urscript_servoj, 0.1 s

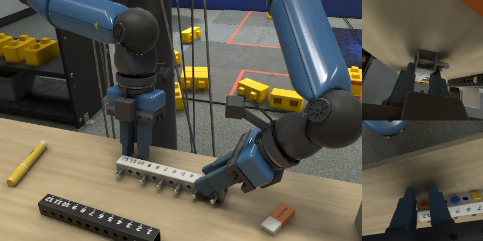R joints -29 -17 106 -10 -86 72, 325 -122 19, 13 -12 -98, 67 74 0, 23. L joints -14 34 28 41 -90 52, 456 -27 30, -49 -56 -67, 75 -66 0, 25. Torso joints 773. Camera 895 -204 427, -82 25 -52, 31 95 -3
servoj([-0.5107, -0.2939, 1.8526, -0.1704, -1.5064, 1.2519]) # right
rq_move(194) # right
servoj([-0.2379, 0.5982, 0.4925, 0.7222, -1.5684, 0.9052]) # left
rq_move(187) # left
set_torso([0.773])

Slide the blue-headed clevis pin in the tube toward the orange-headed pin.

servoj([-0.5392, -0.2592, 1.8239, -0.1711, -1.5165, 1.2793]) # right
servoj([-0.2382, 0.5998, 0.4891, 0.7216, -1.5683, 0.9023]) # left
rq_move(255) # left
